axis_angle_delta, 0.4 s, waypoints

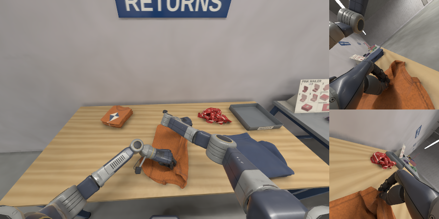R 654 -158 882, 13 -25 -96, 45 -85 28, 0, tips 14 38 125, 24 48 125, 6 50 125, -10 43 56, -22 42 51. L 383 -38 855, -6 -42 -91, 13 90 -42, 0, tips 14 -41 124, 23 -47 124, 6 -51 125, -10 -43 56, -22 -42 51. Base. Head 0 40. Camera 119 0 1506, 76 0 -65, 0 -100 0

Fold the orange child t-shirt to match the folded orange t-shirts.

right position: 0.3 2.3 -2.4; rotation: -0.79 -0.41 0.45 3.9; thumb: 0.7 4.1 -2.4; index: -0.8 -2.0 -1.0; middle: -0.3 -1.9 -1.2; ring: 0.0 0.0 0.0; little: 0.1 -0.1 0.1
left thumb: 0.7 -3.9 -2.3; index: -0.6 1.7 -0.9; middle: -0.1 1.9 -1.2; ring: 0.0 0.0 0.0; little: 0.0 0.0 0.0
base: 0.0 0.0 0.0
